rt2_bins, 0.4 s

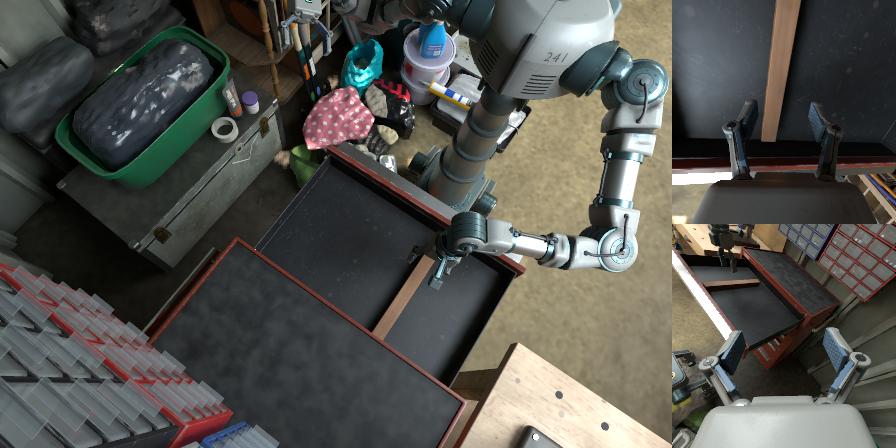R 294 -436 1185, 75 61 -25, 65 -62 43, 96. L 514 77 972, 20 -14 -97, 13 -98 16, 66. Base. Camera 878 47 2055, -28 -19 -94, -57 82 1

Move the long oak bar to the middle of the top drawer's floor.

0 128 128 128 128 128 128 0 135 128 114 159 105 104 80 128 128 128
